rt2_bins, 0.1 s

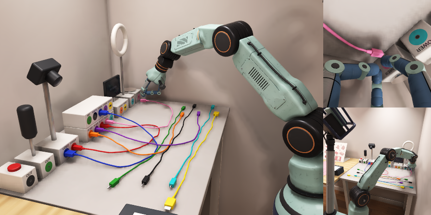R 635 -357 42, 52 -8 -85, 84 21 50, 8, tips 0 -5 133, 14 7 146, -13 7 146. Base. Camera 149 843 446, 30 -89 -35, -95 -32 -2

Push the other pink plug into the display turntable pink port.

0 128 128 129 129 126 129 242 128 128 128 128 128 128 128 128 128 128 128 128
